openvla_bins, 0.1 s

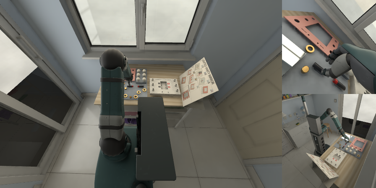R -114 -112 978, 0 59 80, 3 -80 59, 28, tips 15 25 125, 21 68 125, 4 68 125. Base. Head -90 52. Camera 1528, 0 -62 -79

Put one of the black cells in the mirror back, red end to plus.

128 133 135 129 128 128 48 128 131 128 128 126 128 128 126 128 128 128 128 128 128
